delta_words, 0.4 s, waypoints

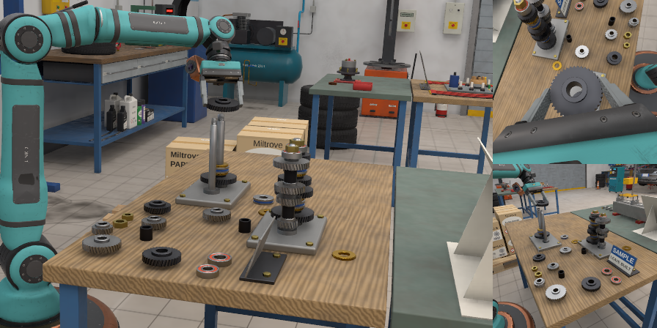R -54 262 1870, 12 81 -57, -98 0 -21, 89. Base. Camera 536, 1 23 97, 100 -5 0

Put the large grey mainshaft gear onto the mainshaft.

R left 5 down 11 away 42 tipnear 9 tipright 2 close 11 B500500500
